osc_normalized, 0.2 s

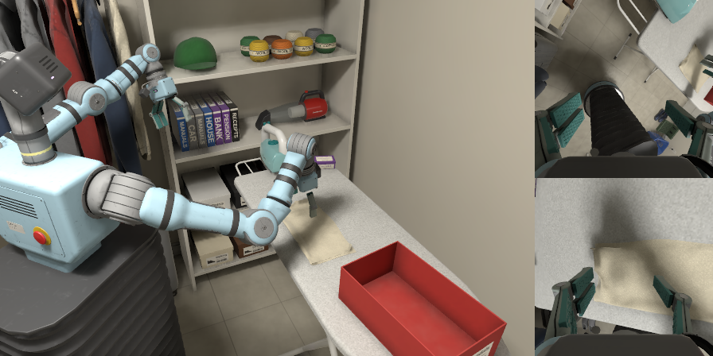R 471 -454 940, 31 4 -95, -68 -69 -25, 92. L 520 17 1100, -8 -34 -94, -12 -93 35, 120. Camera -480 -766 1624, 78 36 -52, 40 -92 -3

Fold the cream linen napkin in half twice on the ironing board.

[0.182, 0.044, 0.018, 0.016, -0.011, 0.005, -0.50, 0.000, 0.000, 0.000, 0.000, 0.000, 0.000, -1.00]
